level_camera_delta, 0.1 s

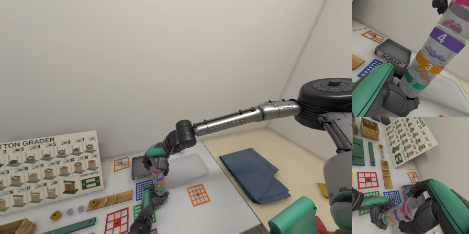R -66 400 301, 2 100 0, -90 2 44, 56, tips 15 11 124, 24 82 125, 6 82 126, -10 40 66, -21 40 59. L -48 572 318, 68 40 62, 67 0 -74, 25, tips 16 -24 123, 24 -62 124, 6 -66 124, -11 -44 55, -22 -42 51. Base. Camera 617, 1 48 88, 100 -2 0

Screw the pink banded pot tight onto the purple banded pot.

R500500501499464501501t500500500i500500500m500500500r500500499l500500499 L500501500500500499485t499470490i499508498m499518491r500501500l501501501 B500500500
